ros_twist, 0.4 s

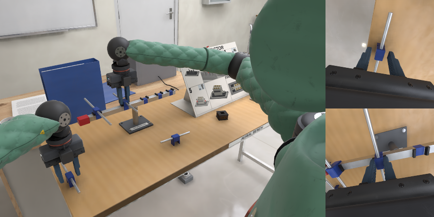R 766 -283 136, 1 1 -100, -28 -96 -1, 19. L 676 51 38, 0 0 -100, -25 -97 0, 40. Base. Camera 103 304 560, 55 -69 -47, -79 -61 -2

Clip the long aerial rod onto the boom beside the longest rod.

right_twist: {linear: {x: 0.003, y: 0.000, z: -0.002}, angular: {x: 0.01, y: 0.00, z: 0.00}}
right_gripper: {position: 0.040}
left_twist: {linear: {x: 0.000, y: 0.000, z: 0.000}, angular: {x: 0.00, y: 0.00, z: 0.00}}
left_gripper: {position: 0.000}
cmd_vel: {linear: {x: 0.000, y: 0.000}, angular: {z: 0.000}}
